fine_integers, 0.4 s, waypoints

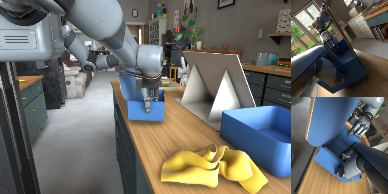R 429 -128 868, 1 0 -100, 31 95 1, 4, tips 16 38 124, 25 58 124, 6 58 124, -14 57 121. L 490 68 872, -11 -34 -93, 27 89 -36, 6, tips 22 -25 125, 24 -49 120, 6 -45 74, -13 -40 67. Base. Camera 250 -754 1096, 25 93 -27, 96 -27 -1
42861,-12770,86764,4974,30966,71,385,1641,3778,12354,2452,5833,12443,560,5794,12431,-1351,5741,12082,48976,6774,87246,-4396,-30027,5596,574,2191,-2474,12464,2379,-4910,11969,560,-4486,7379,-1312,-4043,6682,0,0,0

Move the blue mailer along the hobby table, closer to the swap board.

45308,-13169,90400,1847,31317,71,0,2040,6357,11256,2369,4509,11941,560,5197,12200,-1363,5480,11990,47286,6905,90947,-1464,-30655,5758,37,2379,-3794,12253,2283,-4131,11495,560,-4428,7460,-1313,-4034,6681,0,0,3
